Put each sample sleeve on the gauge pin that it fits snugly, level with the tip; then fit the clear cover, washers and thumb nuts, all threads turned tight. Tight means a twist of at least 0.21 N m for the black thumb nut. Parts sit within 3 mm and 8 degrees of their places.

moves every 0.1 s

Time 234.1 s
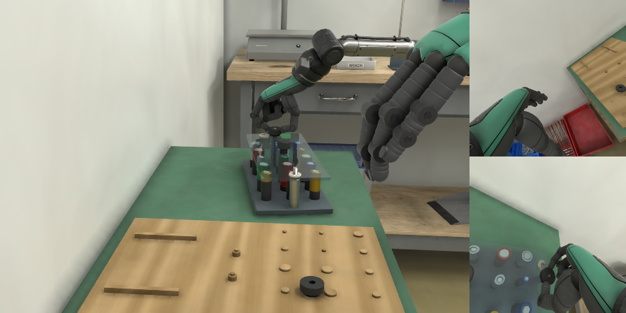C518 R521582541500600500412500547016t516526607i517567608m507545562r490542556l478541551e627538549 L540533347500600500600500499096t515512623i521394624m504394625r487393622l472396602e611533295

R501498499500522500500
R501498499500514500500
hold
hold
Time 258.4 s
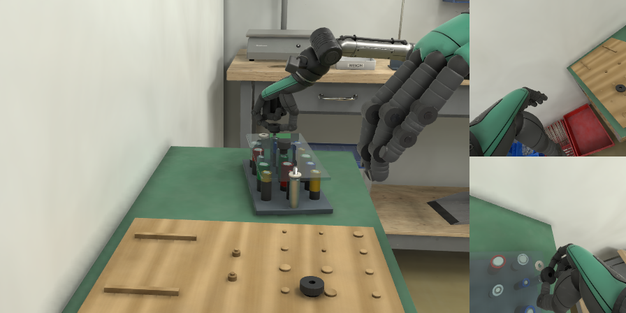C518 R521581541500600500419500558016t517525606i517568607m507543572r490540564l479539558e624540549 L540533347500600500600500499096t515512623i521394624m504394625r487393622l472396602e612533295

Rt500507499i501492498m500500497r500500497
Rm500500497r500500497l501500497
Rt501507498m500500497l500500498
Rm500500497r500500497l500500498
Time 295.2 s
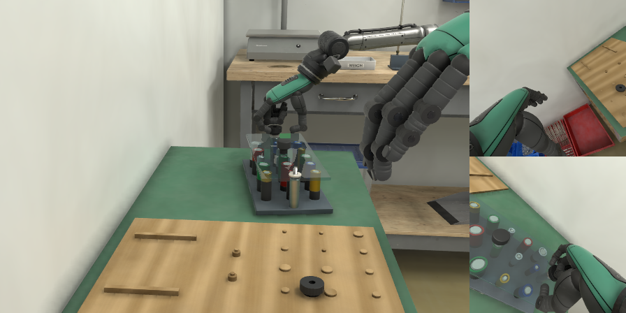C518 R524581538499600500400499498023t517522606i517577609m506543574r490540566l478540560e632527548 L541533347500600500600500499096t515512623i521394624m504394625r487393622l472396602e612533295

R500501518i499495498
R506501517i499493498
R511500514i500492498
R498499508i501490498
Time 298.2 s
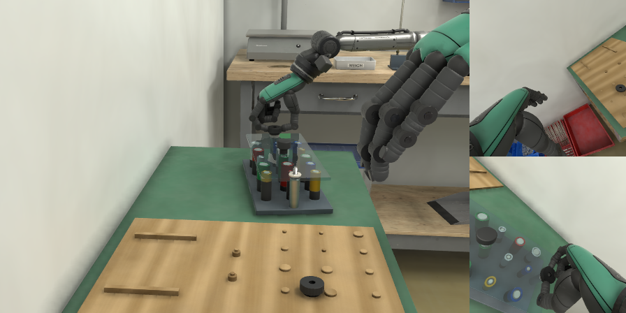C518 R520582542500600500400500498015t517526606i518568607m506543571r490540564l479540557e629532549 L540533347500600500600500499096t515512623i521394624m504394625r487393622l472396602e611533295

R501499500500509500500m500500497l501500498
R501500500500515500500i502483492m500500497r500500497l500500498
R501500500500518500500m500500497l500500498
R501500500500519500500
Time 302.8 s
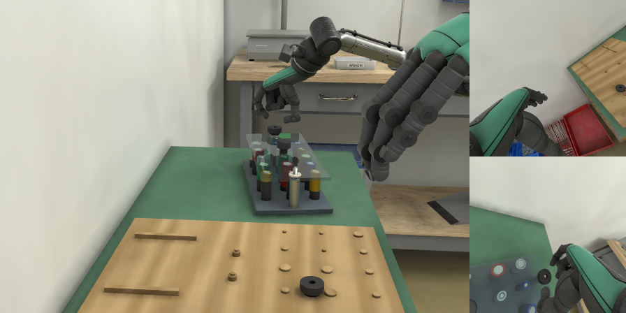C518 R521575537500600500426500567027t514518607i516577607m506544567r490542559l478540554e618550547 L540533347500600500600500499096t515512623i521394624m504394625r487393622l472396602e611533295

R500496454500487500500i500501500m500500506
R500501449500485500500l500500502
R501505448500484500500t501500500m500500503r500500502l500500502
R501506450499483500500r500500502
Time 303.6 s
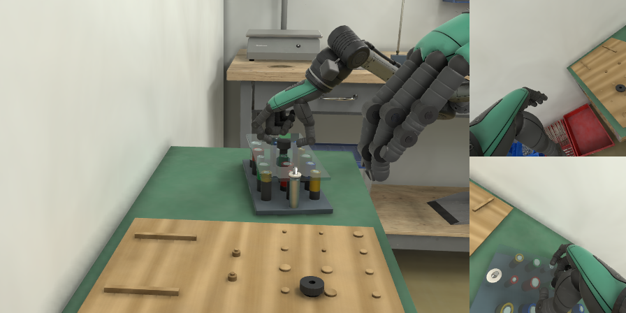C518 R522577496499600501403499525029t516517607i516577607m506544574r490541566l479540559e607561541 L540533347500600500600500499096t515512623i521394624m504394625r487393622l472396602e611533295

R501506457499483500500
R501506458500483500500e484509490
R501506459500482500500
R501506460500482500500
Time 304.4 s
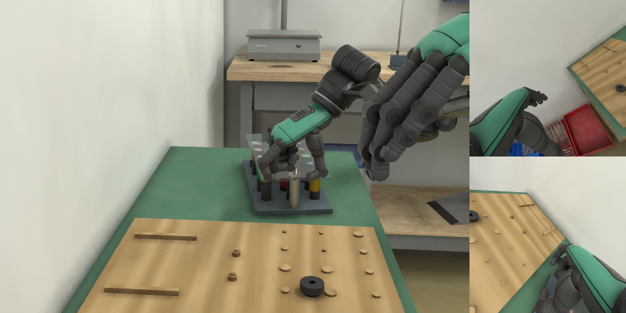C518 R523583461500600501404500473029t516517607i516577607m506544574r490540566l478539559e593571529 L540533347500600500600500499096t515512623i521394624m504394625r487393622l472396602e611533295

R500506458500483500500
R501506457500482500500
R501506456500482500500
R501506455499483500500
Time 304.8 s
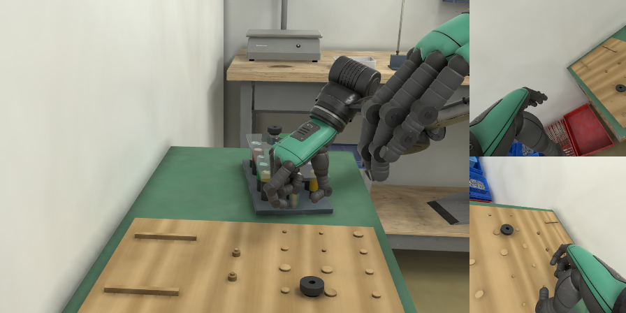C518 R524586442500600501414500449029t516517607i516577607m506544574r490540566l478539559e585574519 L540533347500600500600500499096t515512623i521394624m504394625r487393622l472396602e611533295

R500507453500483500500
R500508451500483500500
R501509450500484500500
R501510452500486500500
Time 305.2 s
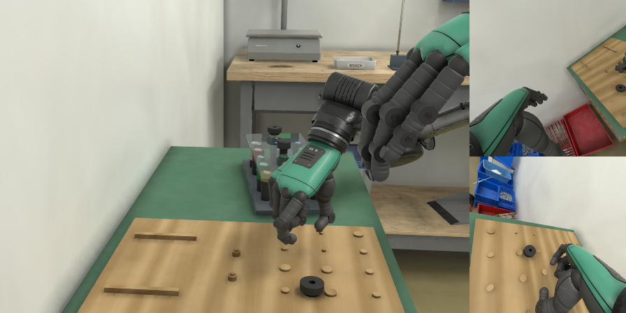C518 R524589421500600501430501429029t516517607i516577607m506544574r490540566l478539559e577577506 L540533347500600500600500499096t515512623i521394624m504394625r487393622l472396602e611533295

R501509460499489500500
R501509469499492500500
R500508480500495501500
R500506488
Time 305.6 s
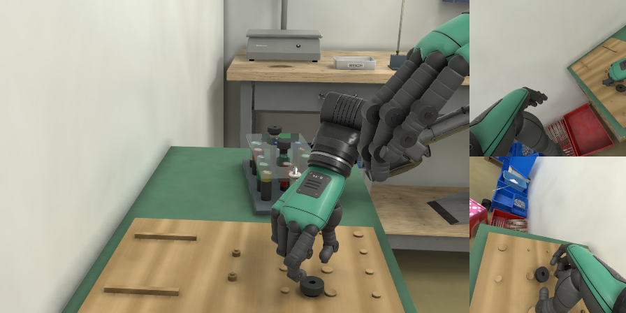C518 R524593407500600502439501420029t516517607i516577607m506544574r490540566l478539559e573577496 L540533347500600500600500499096t515512623i521394624m504394625r487393622l472396602e611533295

R500503495499499500500
hold
hold
hold
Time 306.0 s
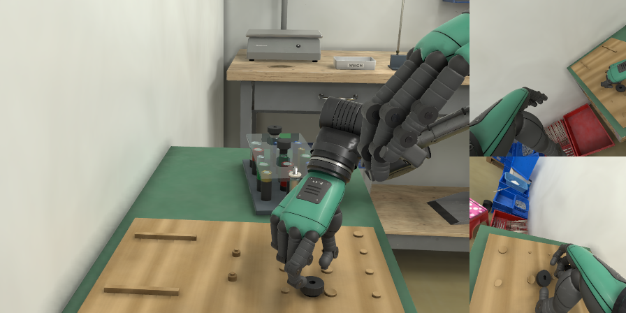C518 R524594406500600501440501420029t516517607i516577607m506544574r490540566l478539559e573578495 L540533347500600500600500499096t515512623i521394624m504394625r487393622l472396602e611533295

R500506501t500505499i500495500
R499512502501500500500
R499512501t501505500
R500508501i501495500
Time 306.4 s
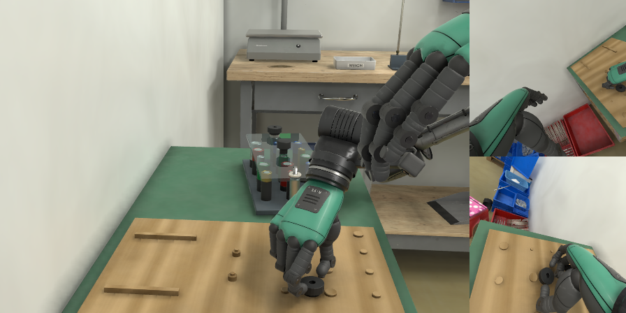C518 R524598406500600502440501420022t516521606i517573607m506544574r490540566l478539559e574579496 L540533347500600500600500499096t515512623i521394624m504394625r487393622l472396602e611533295

R501504500
Rt500501500i501496501
R500500500t500501500i500496501
Rt500503500i500495500
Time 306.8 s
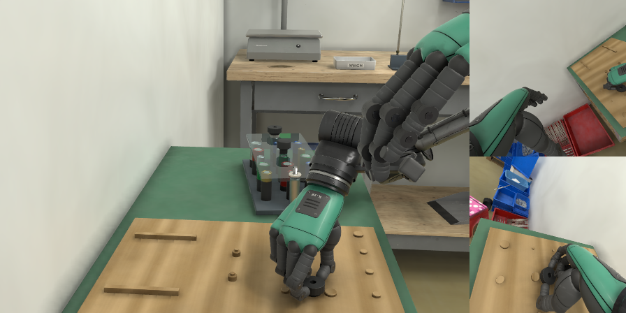C518 R524599406500600502440501420018t517523607i517568608m506544574r490540566l478539559e574580496 L540533347500600500600500499096t515512623i521394624m504394625r487393622l472396602e611533295

Rt500500499i500499500
Rt500503499i501497498m500500499
R500499500t500506498i501495497m500500497r500500497l501501498
R500497500t500507498i501493497l501501497
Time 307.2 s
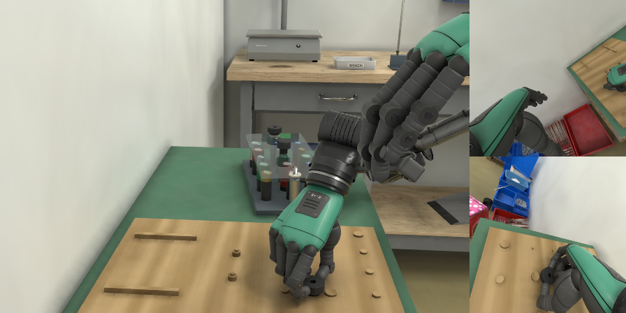C518 R524599406500600502440501420016t517524606i518567607m506544573r490540565l478539559e574580496 L540533347500600500600500499096t515512623i521394624m504394625r487393622l472396602e611533295

R500493502m500500497r500500497
R501490512t500507498i501491497m500500497r500500497l501501498e501494511
R501488525m500500497l501501498
R501485538500499500500m500500497r500500497l500500498
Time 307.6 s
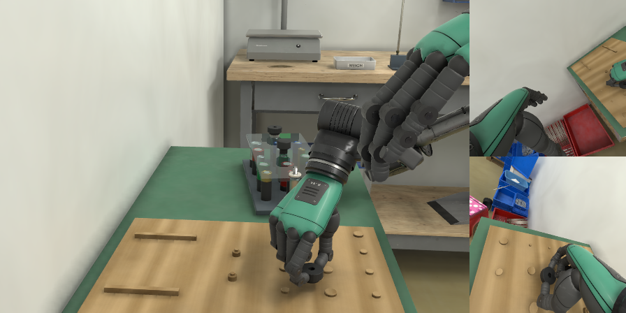C518 R524595411500600502440501420015t517525607i517567608m506544569r490540561l479540555e575578500 L540533347500600500600500499096t515512623i521394624m504394625r487393622l472396602e611533295

R501483546t501507497m500500497r500501497l500500498
R501481550500498499500
R502481551500498499500m500500497r500501497l500501498
R502481551500498500500
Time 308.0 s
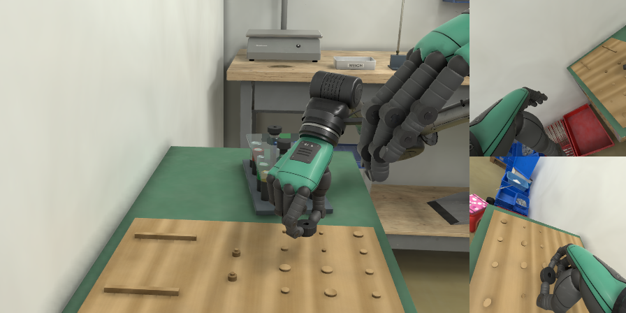C518 R524588432500600501442501418015t518525607i517567608m506544566r490541558l478541553e581574515 L540533347500600500600500499096t515512623i521394624m504394625r487393622l472396602e611533295

R501481551500498500500
R501481552500498499500m500501498r500501499l500501498
R501482552500498499500
R501484551
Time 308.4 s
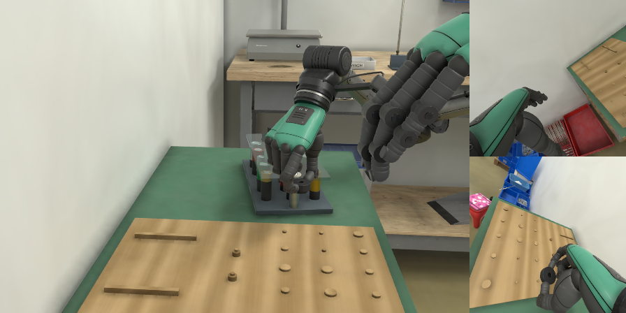C518 R525580454500600500445500417016t518525607i517567608m506545563r490542556l478542551e590569527 L540533347500600500600500499096t515512623i521394624m504394625r487393622l472396602e611533295

R501487548501498499500t500507497r500501499
R501492542
R500496534500499500500
R500501523
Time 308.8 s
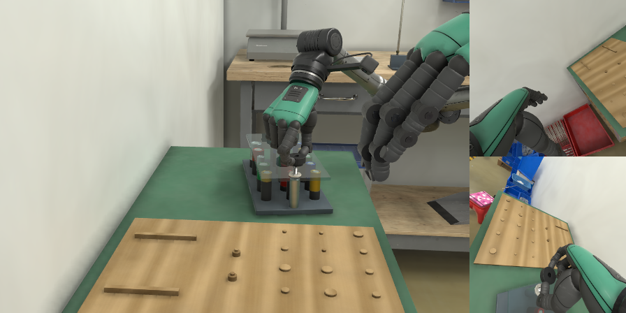C518 R525576472500600500446500416016t518525607i517567608m506545563r490543556l478542550e598565535 L540533347500600500600500499096t515512623i521394624m504394625r487393622l472396602e611533295

R500504513
R500503505
hold
hold
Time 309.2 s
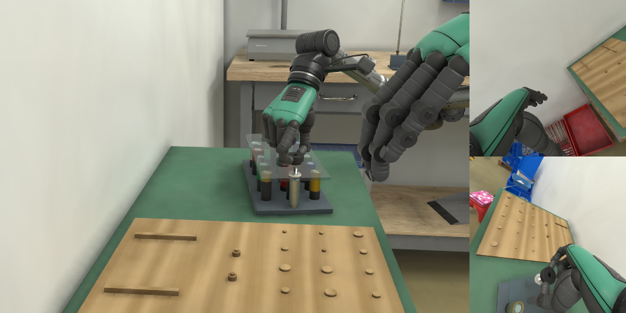C518 R524577475500600500446500416016t518525607i517567608m506545563r490543556l478542550e600565536 L540533347500600500600500499096t515512623i521394624m504394625r487393622l472396602e611533295

R501503501
R501505502499500499500
R501506501
R501507500
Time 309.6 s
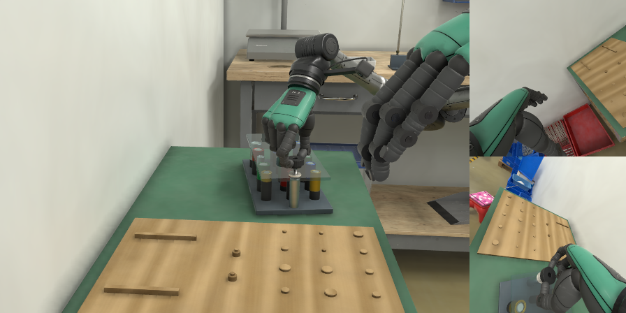C518 R525579476501600499446500416016t518525607i517567608m506545563r490543556l478542550e601565537 L540533347500600500600500499096t515512623i521394624m504394625r487393622l472396602e611533295

R501507500
R500505500
Rt499507497
hold
hold
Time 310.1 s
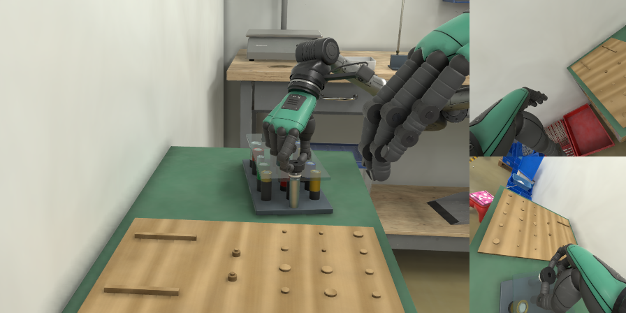C518 R525581476501600499446500416016t518525606i517567608m506545563r490543556l478542550e602565537 L540533347500600500600500499096t515512623i521394624m504394625r487393622l472396602e611533295

R500501500500511500500
R500501501500524500500
R500501501500534500500
R500501501500538500500
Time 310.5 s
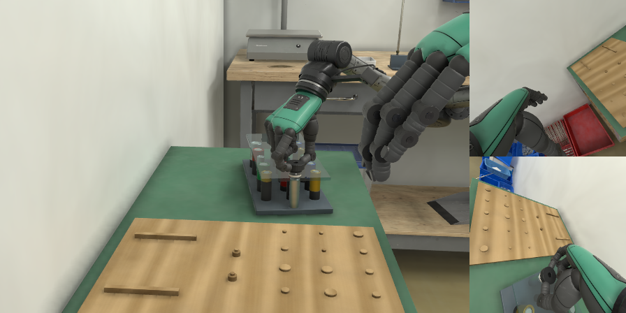C518 R525581476501600500424500435016t517525606i517567608m506545563r490543556l478542550e605564539 L540533347500600500600500499096t515512623i521394624m504394625r487393622l472396602e611533295

R500500501500534500500
R500500501500526500500
R500500500500515501500
hold
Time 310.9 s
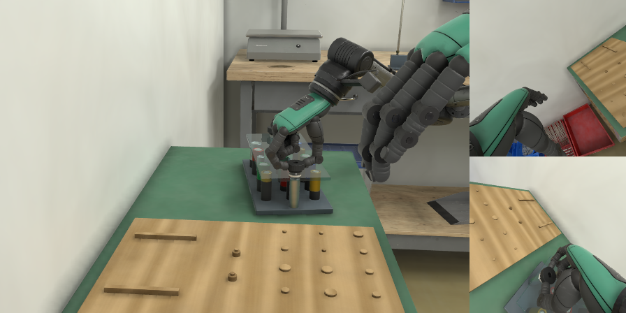C518 R525581476500600500405500469016t516525606i517567608m506545563r490543556l478542550e605564539 L540533347500600500600500499096t515512623i521394624m504394625r487393622l472396602e611533295

hold
hold
R503500493t500505498i501493497
R508499486t500502499i500497499e496500498
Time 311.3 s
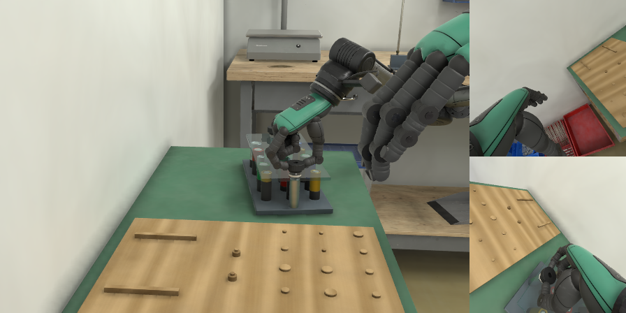C518 R525581476500600500404500470016t515525606i517568608m506545563r490543556l478542550e605564539 L540533347500600500600500499096t515512623i521394624m504394625r487393622l472396602e611533295

R517499488t501499500i500501500
R522499497t501497501
R511500506t500496501i500501500
R496500511t500496500i500501499
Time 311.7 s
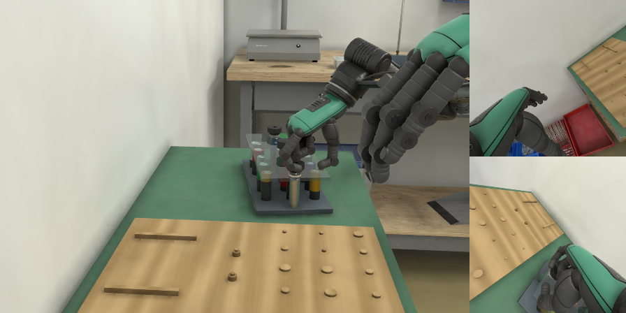C518 R531581473500600500405500470018t516525607i517570609m506545563r490543556l478542550e608561541 L540533347500600500600500499096t515512623i521394624m504394625r487393622l472396602e612533295

R489500516t500496500i499503499
R490499521i498505500
R497500526t500499500
R502501521i498496499
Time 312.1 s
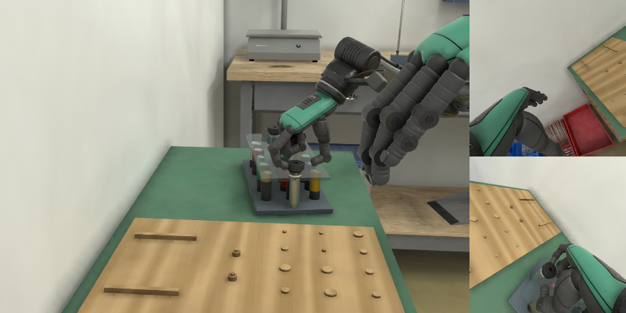C518 R528581479500600500405500469027t516520607i516580609m506545563r490543556l478542550e610559543 L540533347500600500600500499096t515512623i521394624m504394625r487393622l472396602e612533295

R486500508i499493499
R467499494i500493499
R477500487i500498499m500499504r500498502l500499501
R500500487m500498507r500498506l501498505
